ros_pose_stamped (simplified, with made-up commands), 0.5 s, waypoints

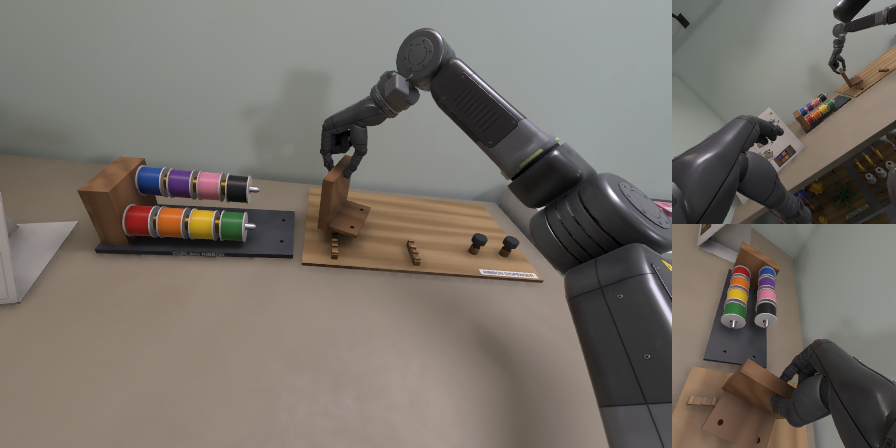R 681 -264 944, 1 0 -100, 69 72 0, 7, tips 15 30 124, 16 59 125, 7 46 62, -10 43 56, -22 41 51. L 200 330 1066, 45 -21 -87, -79 37 -50, 96, tips 15 12 123, 21 -106 124, 4 -106 125, -13 -107 122, -28 -104 102. Base. Head -24 20. Camera 239 -38 1174, 71 -39 -59, -39 -91 13
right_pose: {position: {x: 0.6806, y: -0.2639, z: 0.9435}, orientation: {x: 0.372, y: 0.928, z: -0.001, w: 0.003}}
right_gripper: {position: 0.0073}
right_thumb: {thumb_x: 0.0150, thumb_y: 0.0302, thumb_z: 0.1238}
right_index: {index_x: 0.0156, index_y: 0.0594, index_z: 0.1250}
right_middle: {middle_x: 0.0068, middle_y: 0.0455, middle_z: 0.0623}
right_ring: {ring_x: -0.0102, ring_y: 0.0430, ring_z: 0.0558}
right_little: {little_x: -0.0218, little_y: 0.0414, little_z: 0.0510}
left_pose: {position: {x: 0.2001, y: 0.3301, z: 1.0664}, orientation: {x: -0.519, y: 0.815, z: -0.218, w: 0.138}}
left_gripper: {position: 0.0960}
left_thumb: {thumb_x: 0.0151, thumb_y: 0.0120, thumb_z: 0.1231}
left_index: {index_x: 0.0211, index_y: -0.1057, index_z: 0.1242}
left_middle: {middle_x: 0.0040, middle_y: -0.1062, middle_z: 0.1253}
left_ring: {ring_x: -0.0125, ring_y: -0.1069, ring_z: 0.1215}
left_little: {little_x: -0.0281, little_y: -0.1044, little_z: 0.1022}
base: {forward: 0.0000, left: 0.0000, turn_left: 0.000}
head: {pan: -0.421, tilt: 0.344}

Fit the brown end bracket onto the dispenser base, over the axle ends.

right_pose: {position: {x: 0.6905, y: -0.1799, z: 0.9332}, orientation: {x: 0.194, y: 0.981, z: -0.003, w: 0.002}}
right_gripper: {position: 0.0000}
right_thumb: {thumb_x: 0.0170, thumb_y: 0.0505, thumb_z: 0.1169}
right_index: {index_x: 0.0187, index_y: 0.0406, index_z: 0.1178}
right_middle: {middle_x: 0.0067, middle_y: 0.0455, middle_z: 0.0621}
right_ring: {ring_x: -0.0106, ring_y: 0.0435, ring_z: 0.0554}
right_little: {little_x: -0.0213, little_y: 0.0407, little_z: 0.0511}
left_pose: {position: {x: 0.2001, y: 0.3302, z: 1.0664}, orientation: {x: -0.519, y: 0.815, z: -0.218, w: 0.138}}
